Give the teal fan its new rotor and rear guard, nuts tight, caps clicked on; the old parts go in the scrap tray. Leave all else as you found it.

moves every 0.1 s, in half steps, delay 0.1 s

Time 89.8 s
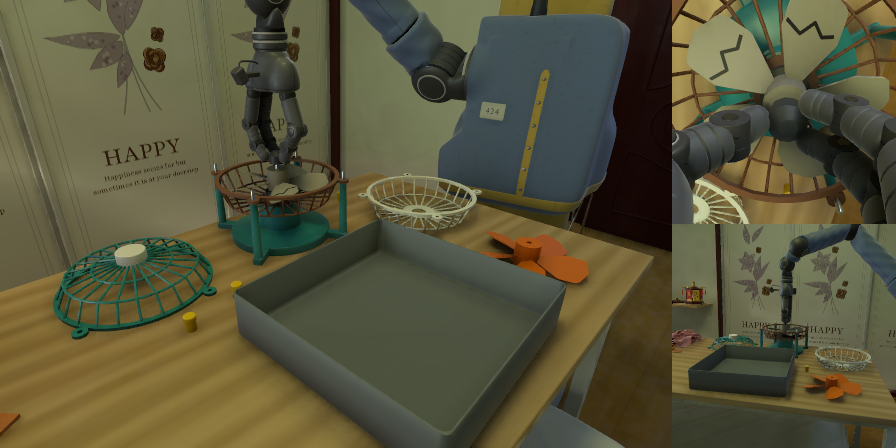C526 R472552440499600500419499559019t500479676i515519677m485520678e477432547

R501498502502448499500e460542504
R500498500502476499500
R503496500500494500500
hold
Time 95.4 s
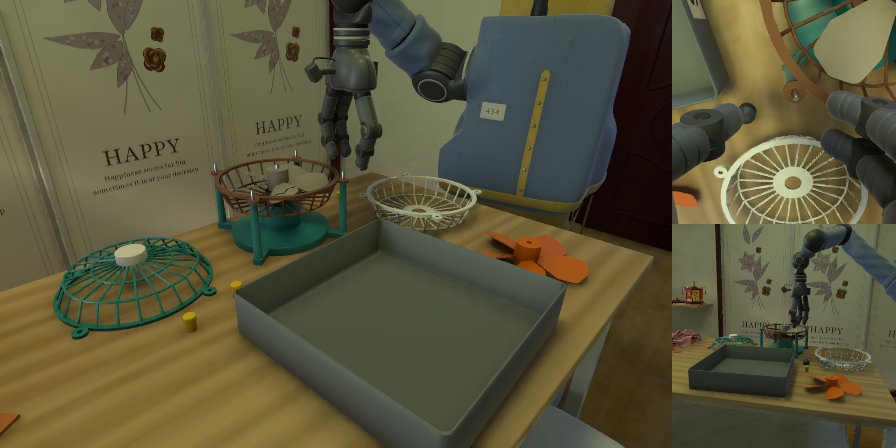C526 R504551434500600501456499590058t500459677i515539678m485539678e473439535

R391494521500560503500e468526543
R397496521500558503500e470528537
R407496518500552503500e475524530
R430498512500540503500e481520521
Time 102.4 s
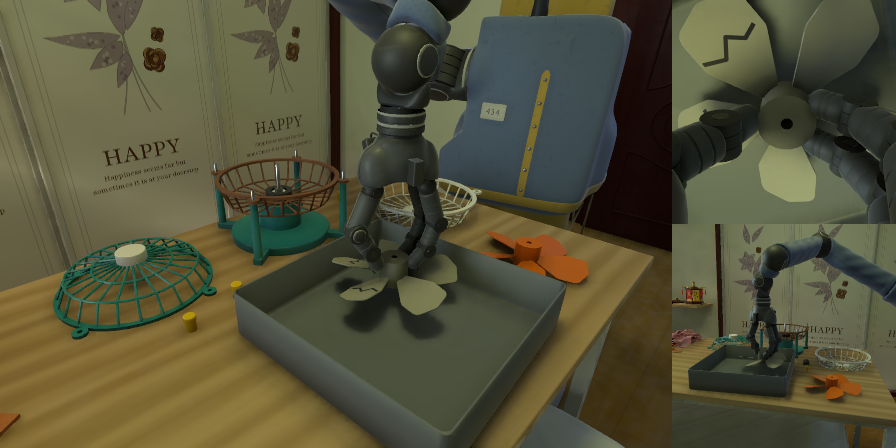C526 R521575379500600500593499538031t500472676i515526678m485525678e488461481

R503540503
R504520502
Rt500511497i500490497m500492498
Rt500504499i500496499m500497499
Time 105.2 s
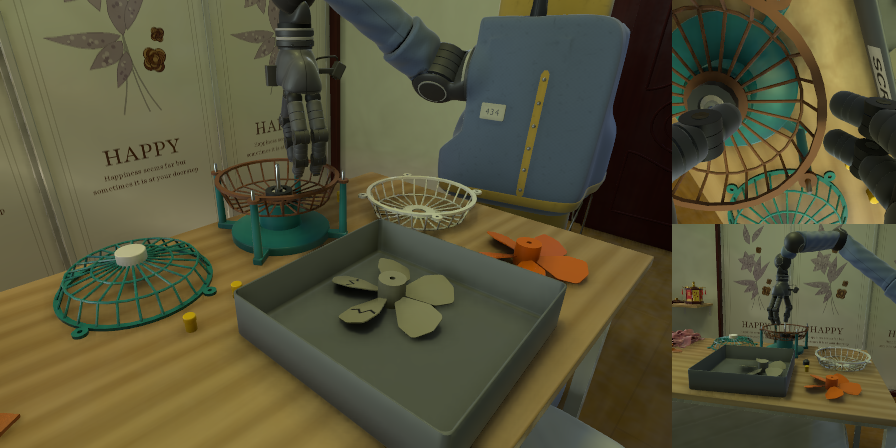C526 R483550427500600499527499404062t500458677i515542678m485541678e468446533

R445510572503572500500e483504568
R465528549503548500500e484510541
R483542524501526502500e480524513
R496548508e482528499
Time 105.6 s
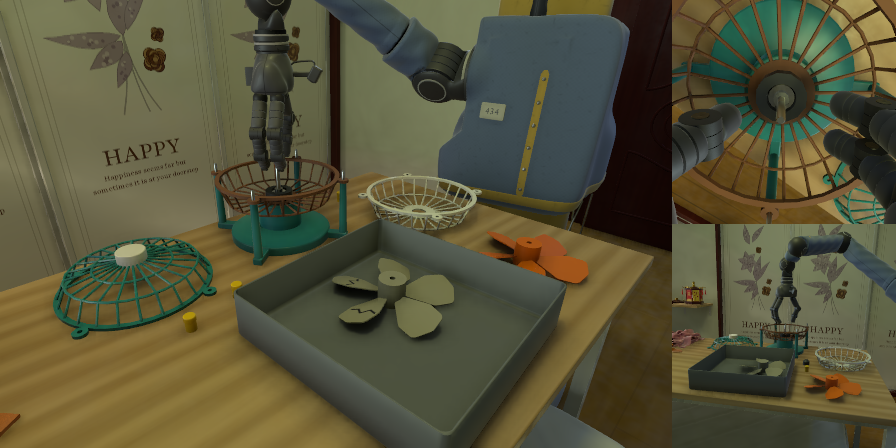C526 R472554441500600500482500402062t500458677i515542678m485541678e463448548

R503536500500502500500e487522493
R503516500
hold
hold
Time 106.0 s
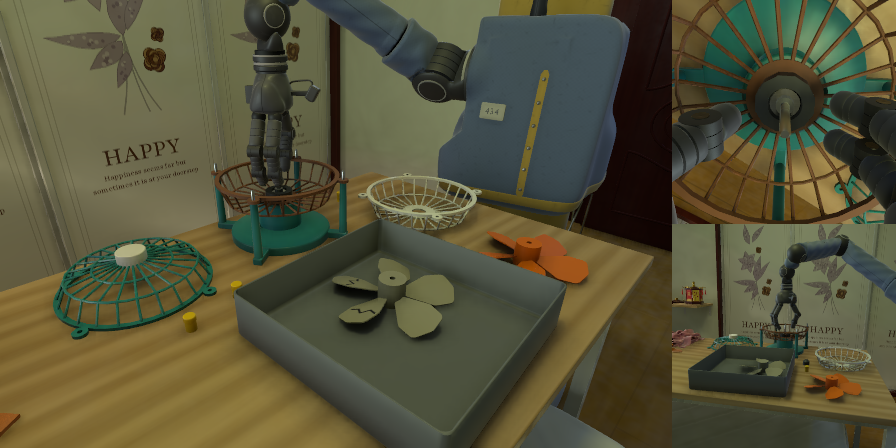C526 R472561441500600500480500402062t500458677i515542678m485541678e461451548

R503498500
R503516500
R504532499
R503540500
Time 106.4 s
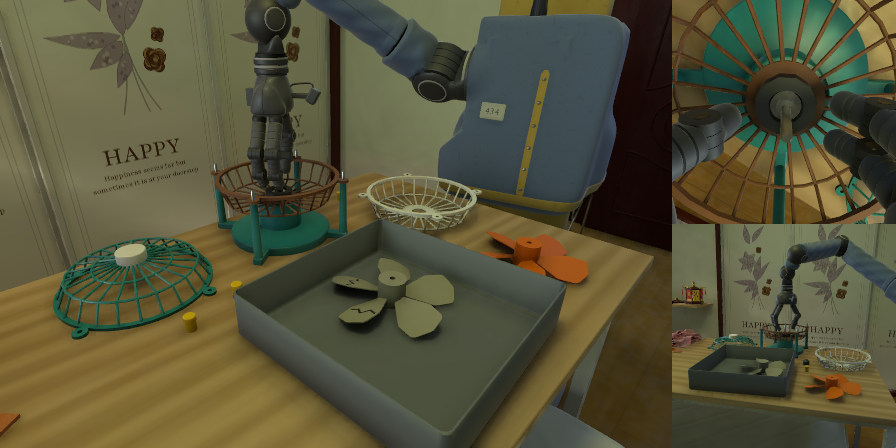C526 R472563441500600500480500402062t500458677i515542678m485541678e460452548

R503534500
R503518500
hold
hold
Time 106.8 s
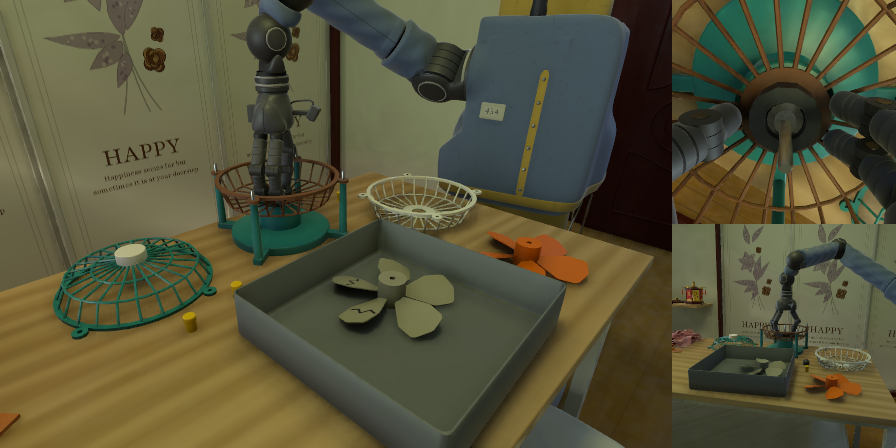C526 R472569441500600500480500402062t500458677i515542678m485541678e458456546

Rt500504500i500495500m500496500
R503498500t500505500m500495500
Rt500505500i500495500
Rt500505500i500494500m500495500
Rt500505500i500494500m500495500
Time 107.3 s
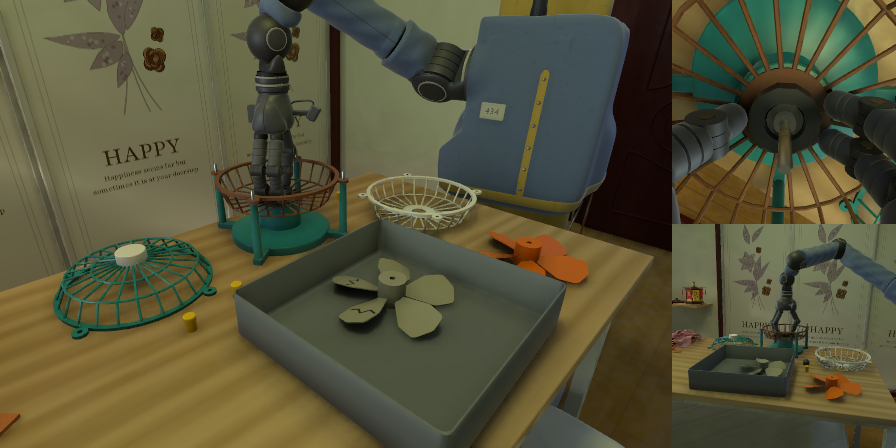C526 R472569441500600500480500402053t500462677i515537678m485537678e458456546

Rt500501500i500494500m500495500
Rt500499500i500494500m500495500
Ri500494500m500495500
Rt500506499i500496499m500497500
Rt500518495i500490496m500491497
Rt500528491i500483494m500483495
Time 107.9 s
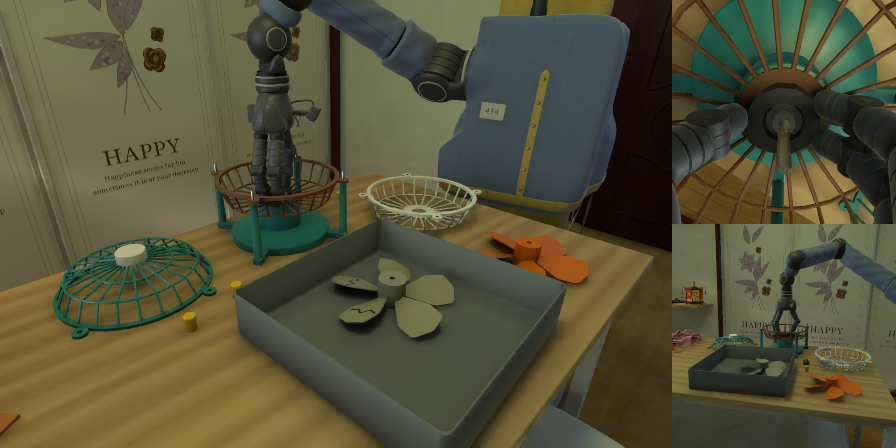C526 R472569441500600500480500402046t500463677i515530679m485531678e458456546

Rt500529490i500480493m500480494
Ri500479493
Rm500479494
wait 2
R501496502500476500500e506492495
R500496500502448499500
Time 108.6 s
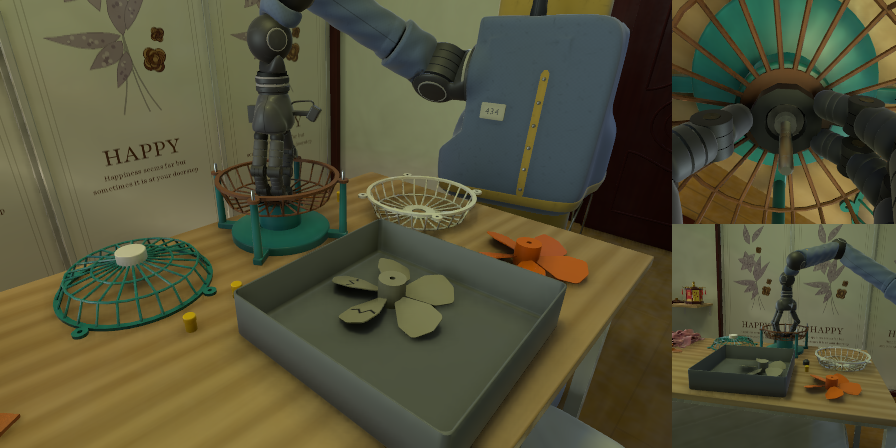C526 R472570441500600500480500402042t500466676i515530678m485531678e458456546

R500496500500422500500
R500496500500408500500e510486497
R500496500500400500500
R502496499500398500500e516480495
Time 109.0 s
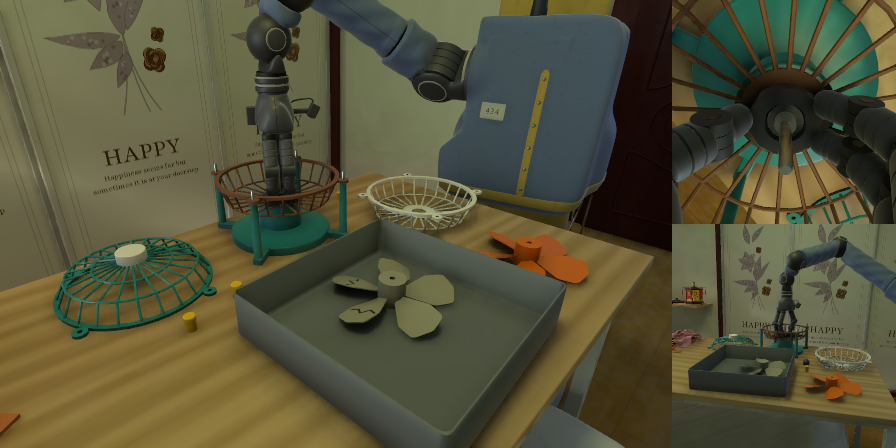C526 R472569441500600500529500404042t500466676i515530678m485531678e460453546

R502496499500398500500
R502496499500398500500e516478495
R502496499500400500500
R503496500500400500500e516480495
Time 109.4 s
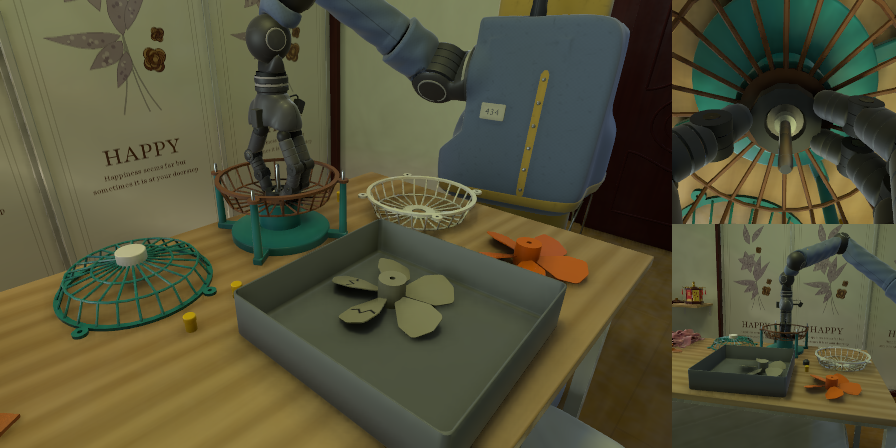C526 R472569441500600500585500448042t500466676i515530678m485531678e463448545

R503496500500398500500
R504496499500398500500e518478493
R504496499500400500500
R504496499500400500500e518478491
